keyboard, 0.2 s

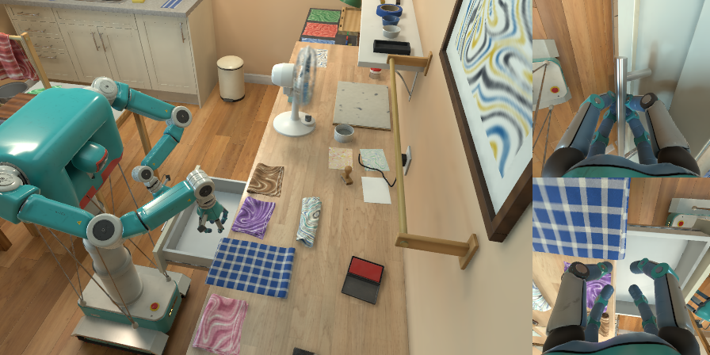R -177 1005 825, 11 99 7, -59 1 80, 36, tips 0 -25 123, 25 0 123, 0 24 123, -25 0 123. L -396 1225 1103, 52 85 -10, 73 -38 57, 0, tips 0 6 121, 5 0 121, 0 -5 122, -4 0 121. Base. Camera 2011, 0 69 73, 100 1 0

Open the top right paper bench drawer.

L> a10 w1 j1
